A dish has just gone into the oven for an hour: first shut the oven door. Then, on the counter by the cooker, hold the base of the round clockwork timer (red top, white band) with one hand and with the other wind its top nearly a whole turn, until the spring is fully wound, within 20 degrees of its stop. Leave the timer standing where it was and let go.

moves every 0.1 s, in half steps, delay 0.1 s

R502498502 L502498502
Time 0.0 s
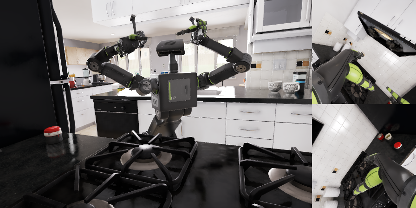C511 R476470443543518412411525462096t515488623i521606624m504606625r487607622l472604602e412485514 L536455467425512435439526575096t515512623i521394624m504394625r487393622l472396602e622496514

L510508504502504500500
L520524507506510500500
L537546512512516497500
L549568516516522495500
L555580520516526495500e572582539
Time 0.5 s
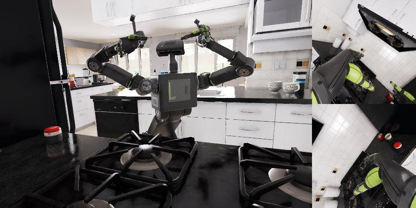C511 R476470443544518412411526461096t515488623i521606624m504606625r487607622l472604602e412485514 L543465470419518445448520583096t515512623i521394624m504394625r487393622l472396602e631507518

L555586520514528495500e570588551
L553588520512528493500e563588559
L551592520510526492500e555586568
L549592520508526492500e548578576
L547592518506524492500
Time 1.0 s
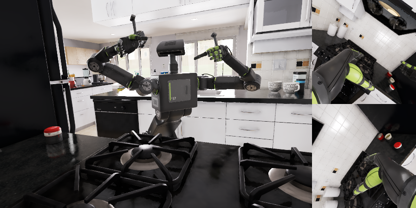C511 R476470443544518412411526461096t515488623i521606624m504606625r487607622l472604602e412485514 L557491475409529470472513595096t515512623i521394624m504394625r487393622l472396602e648531535

L545592518504522490500
L543596518501520488500
L541594518499518488500
L539596518499518488500
L537598518497518488500
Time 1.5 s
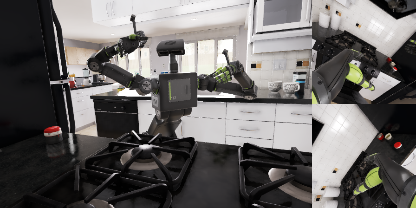C511 R476470443544518412411526461096t515488623i521606624m504606625r487607622l472604602e412485514 L568518481409538487492514599096t515512623i521394624m504394625r487393622l472396602e654546558

L535598516495516486500
L533596517493514484500
L531598517491512484500
L531598517491512484500
L531600517491510482500
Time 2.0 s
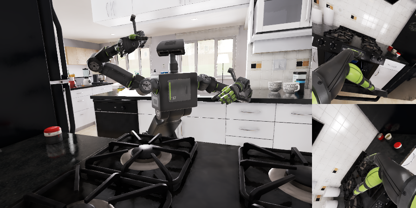C511 R476470443544518412411526461096t515488623i521606624m504606625r487607622l472604602e412485514 L577545486413550496506520598096t515512623i521394624m504394625r487393622l472396602e653555575

R498510492498498500500 L529600517489510480500
R493526482496494500500 L527600517489508480500
R487546469494490502500 L523600515489506480500
R478564457494486504500 L523600515489506480500
R472574451494482504500 L521600515487506479500
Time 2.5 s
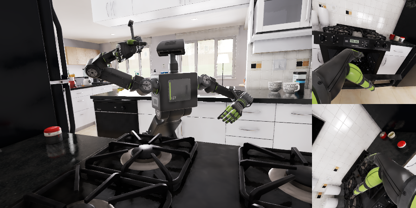C511 R473479437550515415414522454096t515488623i521606624m504606625r487607622l472604602e407500508 L585574490423564495517528595096t515512623i521394624m504394625r487393622l472396602e650561586

R470576453494482508500 L521600515487504479500e487514529
R466574456497484512500e517692435 L521602517487502477500e487514527
R460572460501486516500e538684454 L521602517487502477500e485518525
R452570464505486520500e541652482 L519602517485502477500
R445568469507488522500 L519602517485500475500
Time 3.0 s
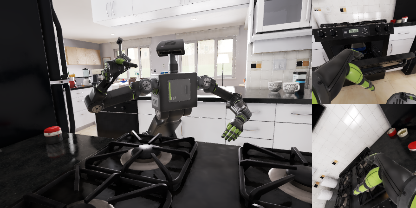C511 R462500425561522424421511440096t515488623i521606624m504606625r487607622l472604602e412548494 L591603494438577487526536590096t515512623i521394624m504394625r487393622l472396602e645566594

R441564475511490526500 L517602517485498475500
R439556481513490527500 L515600517485496475500
R439550485515490527500 L513602517487496473500
R439544487515492527500 L513602515487496473500
R442540491517494527500 L504594502487496477500
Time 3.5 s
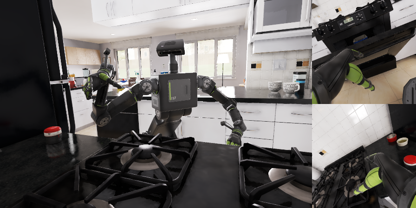C511 R445516420559546434425500433096t515488623i521606624m504606625r487607622l472604602e415562500 L596632498459587474533540585096t515512623i521394624m504394625r487393622l472396602e635577600

R444536493519494527500 L491580484491496482500
R444530495519494527500 L480552465496498490500
R446526496519496527500 L478516451
R448526498521496527500 L475486443
R448524500521496525500 L477464441
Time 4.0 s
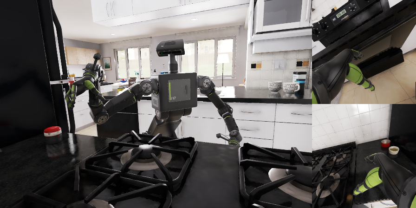C511 R429526419548571448430495429096t515488623i521606624m504606625r487607622l472604602e411558503 L591643488467589470535541584096t515512623i521394624m504394625r487393622l472396602e628586592

R448520502521496525500 L477450439502500498500
R448520502521496525500 L473442431m500492499
R448520500521496525500 L471444427m500491498
R448518500523496525500 L471448425502498498500m499490498
R450518504523496523500 L471450425m500490497
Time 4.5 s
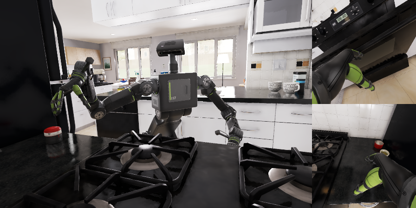C511 R413533421531589467435494425096t515488623i521606624m504606625r487607622l472604602e408551504 L584629471468590470535540585096t515512623i521394624m504398626r487393622l472396602e628589577

R452516506523498523500 L470452423502500500500m499490498
R452514506523498525500 L470456423504500500500m499491498
R452514504523496525500 L470460421m499492498
R452514506523496523500 L470464421502500498500
R454512508523496521500 L470466421
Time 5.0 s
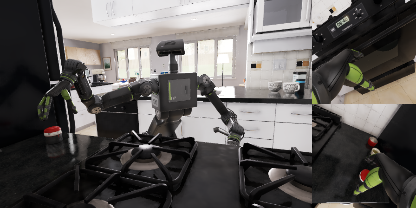C511 R398538423511599489438498421096t515488623i521606624m504606625r487607622l472604602e406543504 L575619450470591472535538586096t515512623i521394624m504393625r487393622l472396602e621591555

R462510506519498519500 L471470425502500498500
R472508505513498515500 L473476431
R484502503508498508500 L477480443m500496498
R496498502 L484484455
L491490472m500500499
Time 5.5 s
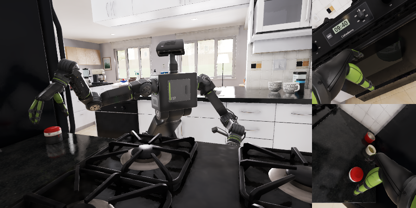C511 R391541425500600501440501420096t515488623i521606624m504606625r487607622l472604602e405539504 L568613432470592473536536586096t515512623i521394624m504388624r487393622l472396602e613588538

Lm500504501
L500498500500500500500m500505502
hold
hold
R500498502
hold
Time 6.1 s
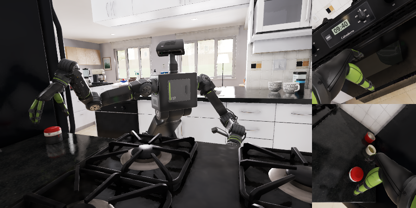C511 R391541425500600500440501420096t515488623i521606624m504606625r487607622l472604602e405540504 L568613431470592474536536586096t515512623i521394624m504393625r487393622l472396602e612587536

R502496504 L502498504
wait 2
R500496502 L502496502
hold
R500506502t500506501i500494501m500493500r500493500l500495503 L502496502502500502500
R500540498t500512501i500488501m500488500r500488500l500491505 L500488508504500506500
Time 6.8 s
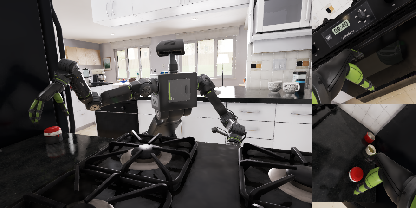C511 R391540425500600500440501420096t515488623i521606624m504606625r487607622l472604602e405540504 L568613431470592474536536586096t515512623i521394624m504393625r487393622l472396602e613587536

R498570496i500486501m500488500r500488500 L501476514509500514500
R496560498t500513500i500488500m500488500r500488500l501490504 L501464522513502521500
R498534498t500512500i500489500m500488500r500488500l501490503 L501456526515502527500
R502512500498500502500t500513500i500489500m500488500r500488500l500491502 L501452528517502531500
Rt500513500i500489500m500488500r500488500l500486501 L499452528519502531500
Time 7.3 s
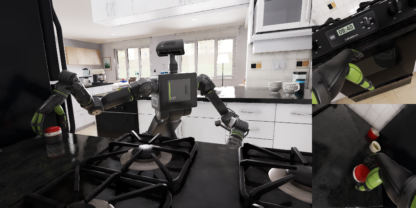C511 R390554423500600500440501420064t515507624i521586626m504587625r488587622l473589609e406548507 L567604437454587484530532590096t515512623i521394624m504393625r487393622l472396602e616586538

Rt500512500m500488500r500488500l500488500 L497450526521502531500
Rt500505500i500498500m500499500r500497500l500496500 L497450522522502533500
Rt501517498i500493499m500498499 L497450520520502533500
Rt502528495i499488498m500495498 L497450520519500531500
Rt502530494i499485498m500493498 L497448518519500531500
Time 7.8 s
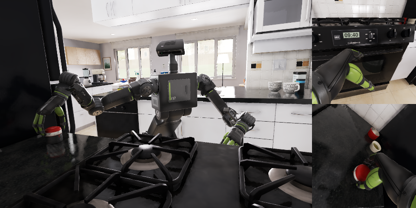C511 R390554424500600500440500420056t515512624i521583626m504583626r488578622l472579609e406548507 L565590444429571500523523595096t515512623i521394624m504393625r487393622l472396602e618585537

Rt502529494i499482498m500489498r500498500l500498500 L495450514518502533500
Ri500481498r500497500 L493452512517502531500
L492456510517500529500
Rt501528494 L494464506513500521500
L496476506509500514500
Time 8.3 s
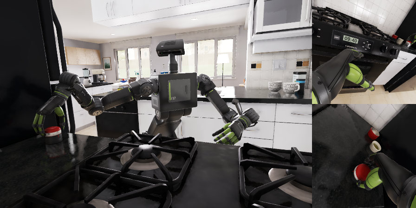C511 R390554424500600500440500420055t516513624i521583625m503583625r488576622l472578609e406548507 L563577447412547511519512597096t515512623i521394624m504393625r487393622l472396602e616585536

L500486504504500508500
hold
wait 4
R502494504
L500498502
hold
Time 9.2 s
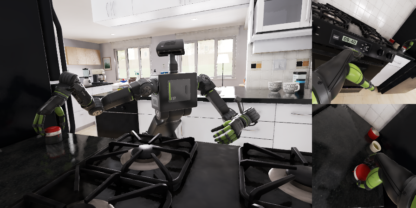C511 R390554424500600500440500420055t515513624i521583625m504583625r488576622l472578609e406548507 L562575448410542512518510598096t515512623i521394624m504393625r487393622l472396602e616585536

hold
R502492502
R502476502 L500494502500500504500
R506454500 L500490502502500506500
R522434497 L498484502504500510500
R544424492496500498500 L496478502507500512500
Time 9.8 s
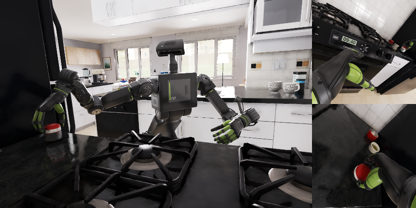C511 R391548423500600500440500420055t515513624i521583625m504583625r488576622l472578609e405542504 L562573448409539513518510598096t515512623i521394624m504393625r487393622l472396602e616585536

R569438485494502496500 L496476502509500514500
R591458480494502496500 L496472500509500518500
R601470477494500494500 L494468498511500520500
R601474479494498490500 L492468498511500520500
R601474481491498488500 L492468498511500520500
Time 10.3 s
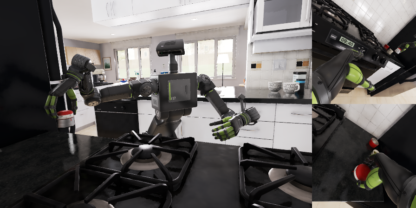C511 R413535418504600495439498421055t515513624i521583625m504583625r488576622l472578609e406528500 L560565447404523516517503598096t515512623i521394624m504393625r487393622l472396602e614585534

R601474485491498486500 L492468498509498520500
R602474489493496484500 L490464496509498520500e498494492
R602474493493494482500 L490466494511500520500e508488492
R602474497493494480500 L490468492511500520500e504490490
R602476501493494478500 L488468493509500520500e500494490
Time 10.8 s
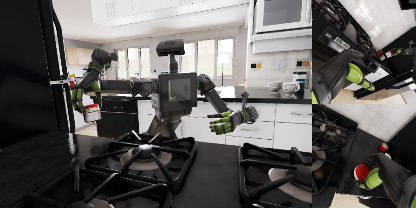C511 R442529414517598489442501419055t515513624i521583625m504583625r488576622l472578609e408514496 L557556446401504517517497599096t515512623i521394624m504393625r487393622l472396602e613584532

R602476505493494476500 L488464491509500520500e501490488
R601476509493494476500 L487464489509498520500e497492486
R601476513493492474500 L487466485509498520500e497490486
R601478515495492470500 L485466485509500520500e497488484
R599478519495492468500 L485464483509498520500e491490482
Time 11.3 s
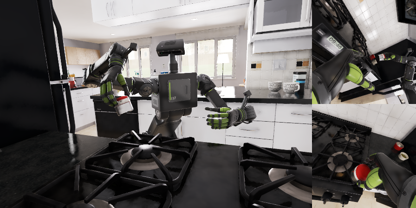C511 R471524415539591485448508415055t515513624i521583625m504583625r487576622l472578609e413504493 L553546442403484516517491598096t515512623i521394624m504393625r487393622l472396602e613581528

R599478523495492468500 L485464481509498520500e481494481
R599480525494490466500 L483462477509500520500e475494477
R597482528494490466500 L483462475509500520500e473494475
R595482530494490464500 L481462473509498520500
R594480534494490464500 L481460471509498520500
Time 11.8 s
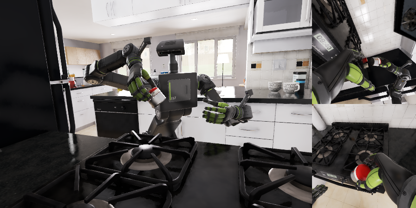C511 R497519421563576486458518411055t514513624i521583625m504583625r487576622l472578609e415501491 L549537435407466514519486597096t515512623i521394624m504393625r487393622l472396602e608579523

R588482534494492464500 L477462473507498518500
R580484532496492466500e509502486 L475464477505500516500
R561488525497492474500 L471466485505500512500
R541492518497496482500 L472474495
R521492511498498490500t504529494i498481497m501488498 L476482503
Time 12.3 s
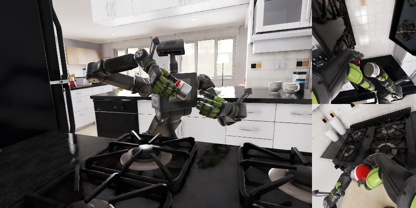C511 R521516429585552490473526407055t514513624i521583626m504583625r487576622l472578609e418499487 L541526428413451511521483596096t515512623i521394624m504393625r487393622l472396602e599576516

L484486505
Rr500496499 L492492504
hold
L500498502500500502500
Rt502529494m501489498r500499500
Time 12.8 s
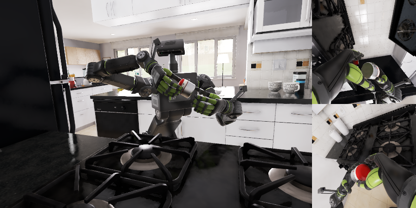C511 R522515430586550490474526407055t516513624i520583625m504583625r487574621l472578609e418499487 L538524428413451510521483596096t515512623i521394624m504393625r487393622l472396602e598576516

hold
L502498504
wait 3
Rt501529494i500481498r501500500
hold
hold
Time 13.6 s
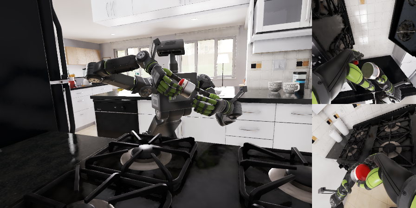C511 R522515430586550490474526407055t515513624i520583625m504583625r488575621l472578609e418499487 L538524428414450510521483596096t515512623i521394624m504393625r487393622l472396602e598576516

Rt501529494r500498500 L482486507t500489501i500511501m500512500r500512500l500509504e506492496
L464478508e510484490
L470480505t500485501i500513501m500512500r500511500l500507504
L482488505t500488500i500511500m500512500r500511500l501507503
Rr500499500 Lt500488500i500512500m500512500r500512500l501518503
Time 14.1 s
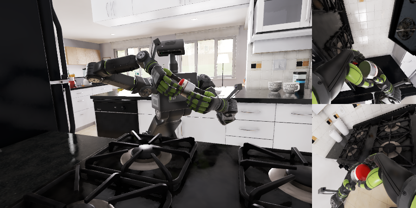C511 R522515430586550490474526407055t514513624i521583626m504583625r488575622l472578609e418499487 L532521429414450510521483596077t515499624i521407626m504406625r488406622l472404606e599574514

Lt500488500i500510500m500512500r500512500l501518502
Lt500489500i500511500m500512500r500512500l500514501
Lt500499500i500500499m500505500l499500500
Lt500495500i500502500m500501500r500503500l500497500
Lt501487499i500505500m500501499r500499500
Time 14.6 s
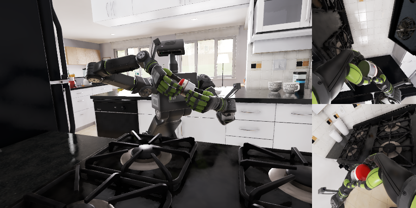C511 R523515430586550490474526407055t514513624i521582626m504583625r487575622l472578609e418499487 L532521429414450510521483596058t515490625i521418625m504418626r488423622l472422609e599574514

Lt501482498i500508500m500503499
Lm500505499
Lt501483498i499511499m501508499r500502500l500502500
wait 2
R502496502518510497500 Lt501483498
R502496502538522494500
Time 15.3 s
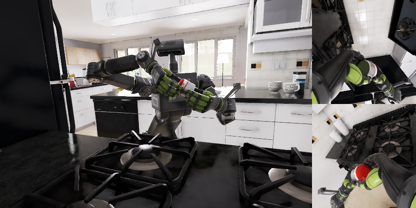C511 R522515430586550490473528408055t514513624i521583626m504583625r487575622l472578609e419498487 L532521429414450510521483596055t515488624i521418626m504417626r488424622l473421609e599574514

R502496500558534493500
R500498500574542493500t504529494
R500498500580546490500
R498498500582546490500e547470476
R498498500582546490500
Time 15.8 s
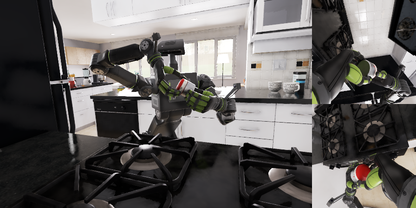C511 R522515429586549489451576457055t515513624i521583626m504583625r487575622l472578609e431486483 L532521429414450510521483596055t516488625i521418626m504417626r488424622l473422609e599573514

R498500500582546490500
R498500502584546490500
R498500502584548490500e537506468
R498500502582548490500
R498500502582546490500 Lt499483498
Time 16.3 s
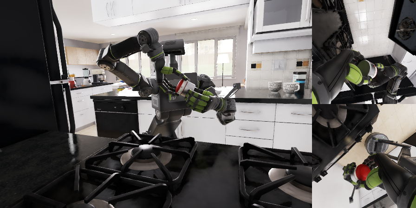C511 R522516429586550490459580545055t515513624i521583626m504583625r487575622l472578609e441485476 L532521429414450510521483596055t516488625i521418626m504417626r488424622l473422609e599573514

R498500504582546490500
R498500504582548490500
R498500504582548490500t502529494r500501500
R498500504582548488500e479540489
R500500506582548488500
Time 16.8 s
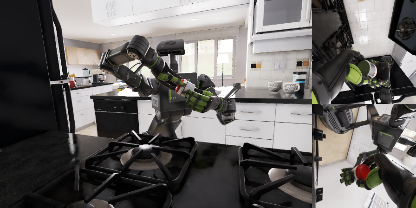C511 R522516429586550490499521598055t516513624i521583626m504583625r487575622l472578609e441492471 L532521429414450510521483596055t515488624i521418626m504417626r488424622l473422609e599573514

R500498506582546490500i499482497r500498499
R500498506582546490500
R500498508582548490500
R500498508582548488500
R500496508580546488500
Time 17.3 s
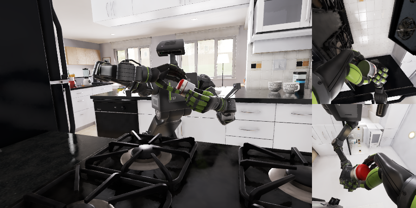C511 R522516430586550490540446574055t516513624i521582625m504582625r487574621l472578609e429501476 L532521429414450510521483596055t515488624i521418626m504417626r488424622l473422609e599574514

R500496506580546490500
R502494506582548490500e444538545
R502494506582548490500
R502494506582548490500
R502494506580548490500t501530494
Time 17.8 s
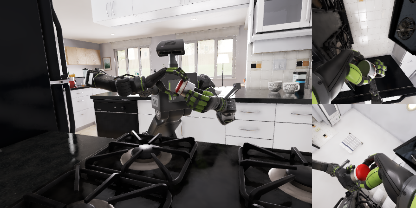C511 R522516430586550491550414502055t516513624i521582625m504582625r487574621l472578609e417508485 L532521429414450510521483596055t515488625i521418626m504417626r488424622l473422609e599574514

R502494506580548490500
R504494504582548490500
R504494504582548490500
R502494502580546490500
R502494502578546492500
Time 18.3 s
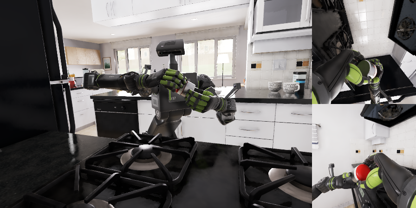C511 R522515430587549490520448417055t514513624i521582625m504582625r487574621l472578609e411508494 L532521429414450510521483596055t515488625i521418626m504417626r488424622l473422609e599574514

R502496502572542493500 L500498502
R502496502562536493500
R502496502546528496500
R502496502532518499500
R502496502518510499500
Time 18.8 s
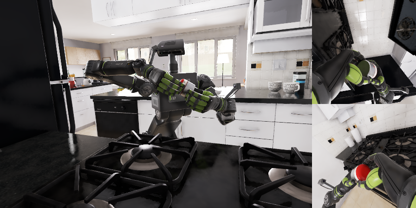C511 R522515430586549490487503401055t514513624i521582625m504583625r487575621l472578609e417493494 L532521429414450510521483596055t515488625i521418626m504417626r488424622l473422609e599574514

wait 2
Lt501487499i500508499m500505499
L502498504t500495500i500503500m500502500
Rt504530494 L504498504t500501500i500499500m500499500r500499500l500499500
R498496504 L506500502t500503500i500497500m500497500r500496500l500496500
R482488505 L518506501t500505500i500495500m500495500r500494500l500495500
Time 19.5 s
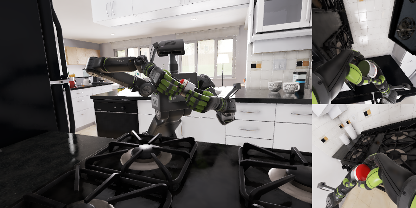C511 R523515430586550490484508402055t514513624i521582625m504582625r487575621l472578609e417492494 L532521429414450510521483596058t515489625i521417626m504416626r487423622l473421609e599574514

R464482504498502502500 L532516499t500517499i500484499m500483499r500481500l500481496
R440482499498504508500 L546524498t500523498i500481500m500479500r500476500l499478493
R422488494499508514500 L556528497t500518498
R411498488497510520500 L552526498r500490499l500492496
R407506484497512524500 L540520498t500501500i500497500r500494499
